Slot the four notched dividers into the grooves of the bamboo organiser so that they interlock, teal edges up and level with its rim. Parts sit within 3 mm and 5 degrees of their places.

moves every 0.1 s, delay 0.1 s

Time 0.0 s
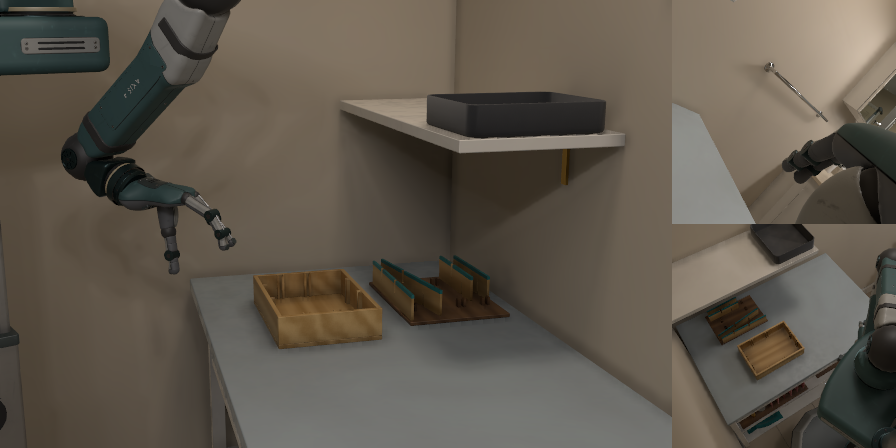C513 R447585556541588478573453450096t515488623i524605624m506606625e456489546

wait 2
Ri501500500
Ri502500500m501500500
Rm502500500
Rm502500500
hold
Ri501500500
hold
Rt500501500i500499500m500499500
R506500497t500511501i500485501m500488500
R516500491t500512501i500485501
R525502499501496501500t500515501i500487500m500488500
R531505516502489502500t500513500i500489500m500488500
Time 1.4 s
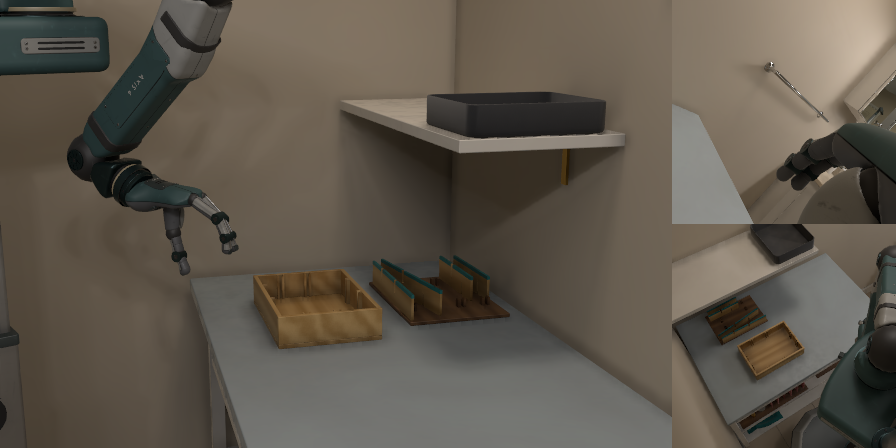C513 R452585554541588478573453450080t515498624i524592625m506596625e457486546

R534508534503484504500t500512500i500488500m500488500
R535510545504482505500t500512500i500488500m500488500
R536510549504481506500t500512500i500488500m500488500
R536511551504481506500t500510500i500488500m500488500
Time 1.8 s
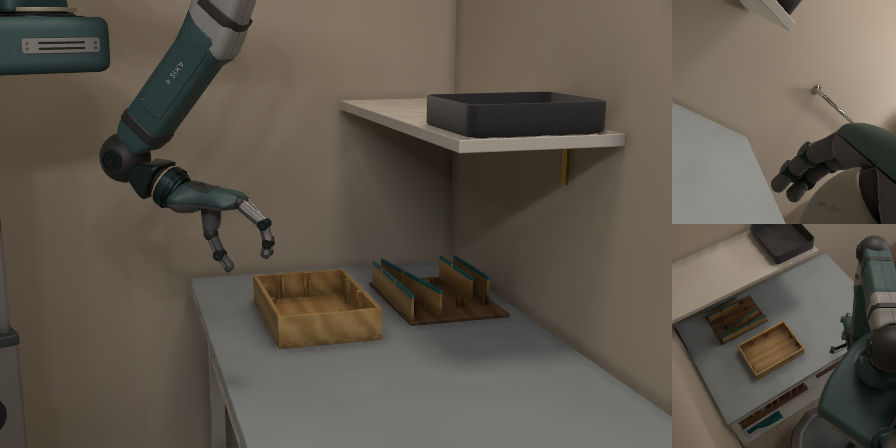C513 R467590571539592493587461469048t515515624i524576625m506580625e467478567

R537511552504482506500t500509500i500488500m500488500
R537511553503483507500t500509500i500493500m500488500
R537511553503485507500t500510500i500494500m500495500
R536511553502486507500t500506500m500494500
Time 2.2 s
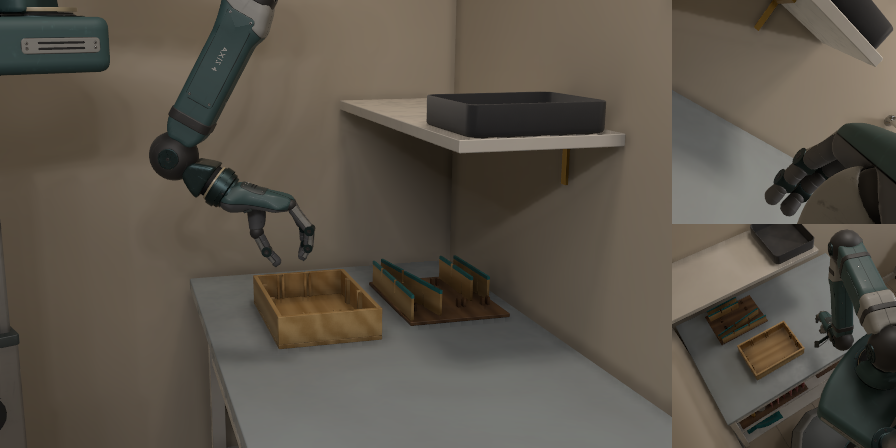C513 R482595592530595505595471490024t515526625i524565626m506566626e470470588

R536512553502487507500t500504500
R537512553502488507500t500502499i500498499m500498499
R537512553501490507500t500508498i500496499m500496498
R536512553501490507500t500502499i500499499m500498499
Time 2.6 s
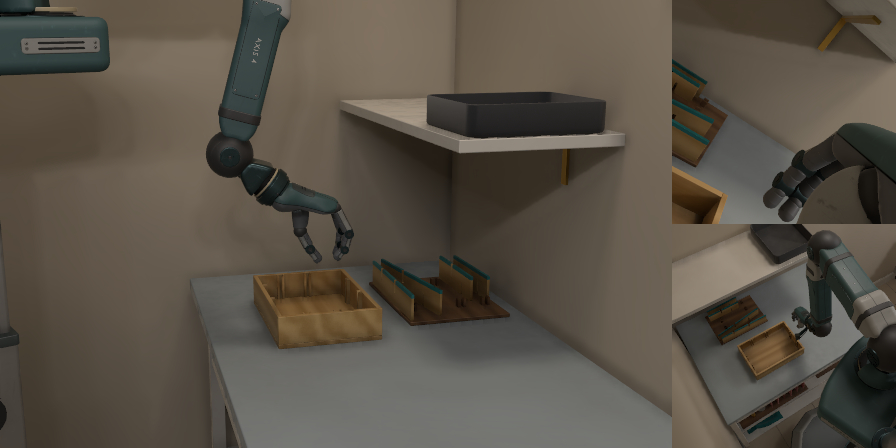C513 R497600614519598511598480505016t515531624i524561625m506563625e468467604

R536512553500491507500t500505499i500498500m500497500
R535513553500492507500t501507498i499497499m500496499
R535514553500493507500t501507498
R536514553500494506500t500496502i500503501m500503501
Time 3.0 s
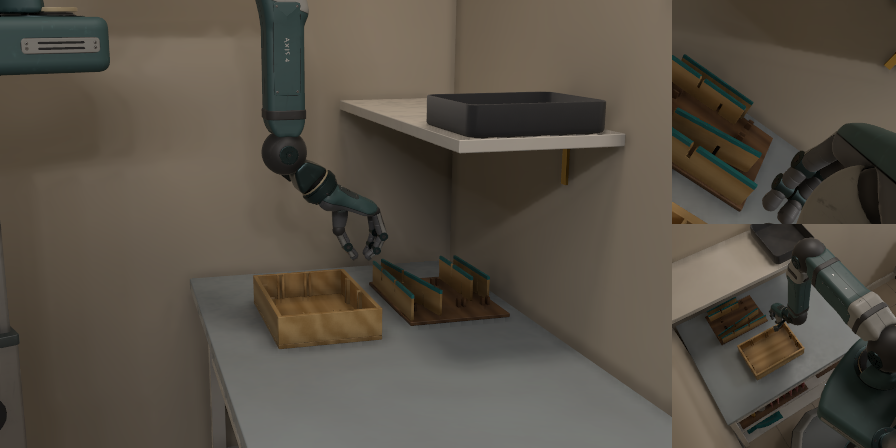C513 R512606635507599513598490517004t516539622i523558624m506558624e466470616

R534514549500495506500
R530513544499496505500t499493502
R523512534499497504500
R516510524500498503500
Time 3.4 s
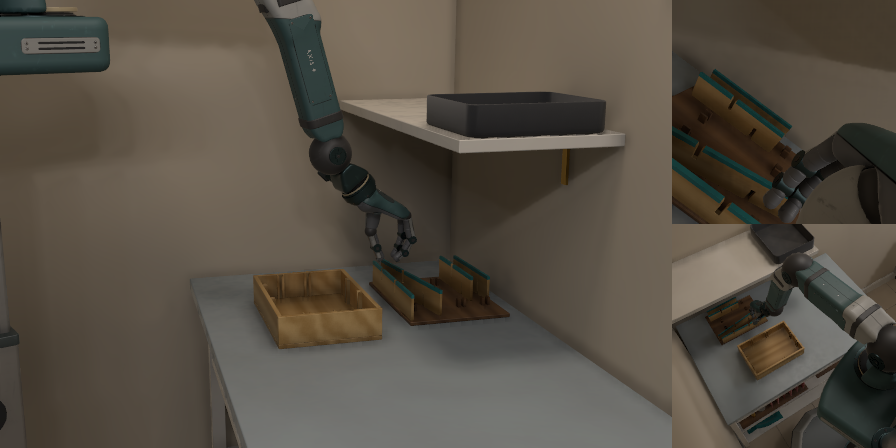C513 R523611652499599512597498523015t515532624i523562625m506562625e464477622

R510508515500499501500
R505505508500499500500
R502503503
hold
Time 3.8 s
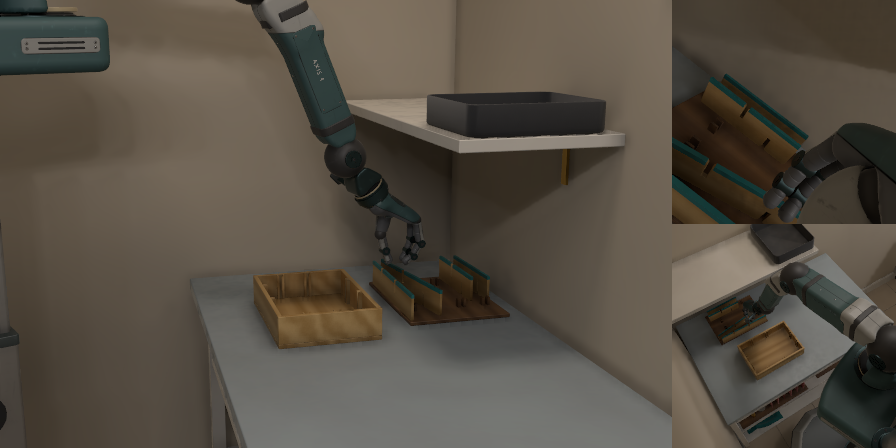C513 R527614658497599512597500525016t515531624i524562625m506563625e462485624

hold
R500501499
R501507497
R502513495
R503517493499500500500
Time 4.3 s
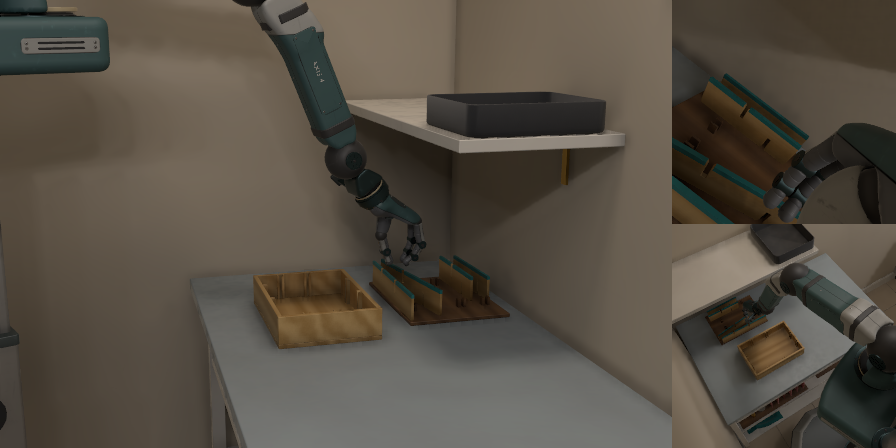C513 R527616657497599512597500525016t515531624i524562625m506563625e462488623

R503517493
R501516496
R500514498
R501513500
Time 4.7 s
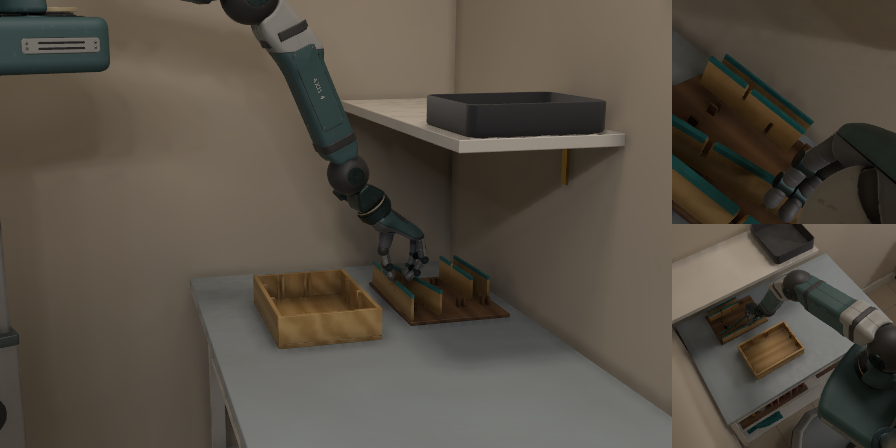C513 R528622655497599511597500525016t515531624i524562625m506563625e461495622

R500513500
R500510500
R500506500
hold
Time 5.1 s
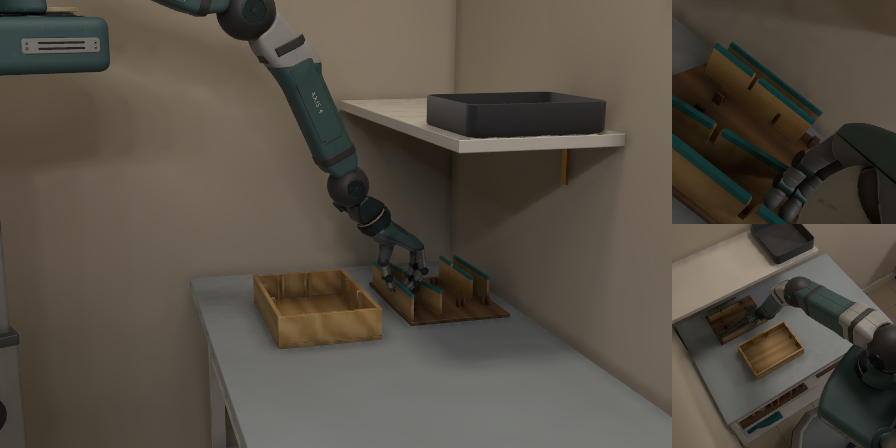C513 R528627655497599511597500525016t515531624i524562625m506563625e460499622

hold
Rt500505500i500495500m500495500
hold
Ri500494500m500495500
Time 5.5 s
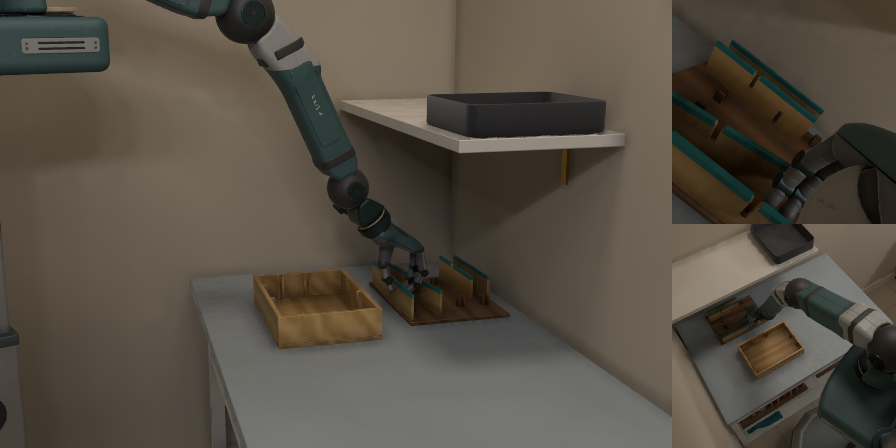C513 R528627655497599511597500525012t515533624i524560626m506560625e460500621

Rt500504500i500494500m500495500
Rt500504500i500494500m500495500
Rt500504500i500494500m500495500
Rt500501499i500498499m500499499
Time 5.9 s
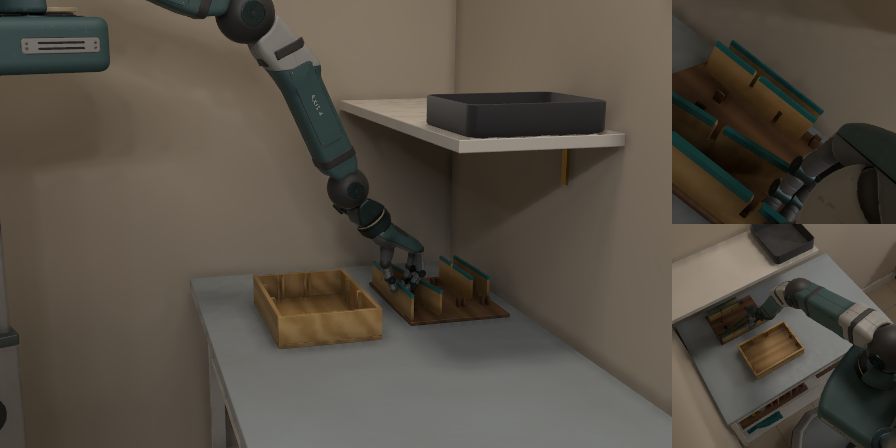C513 R528627655497599511597500525002t515537625i524554626m506555626e460500621

Rt501507497i499496498m500498498
Rt501513495i498493496m500496497
Rt502518494i498494497m500494497
Rt502517494
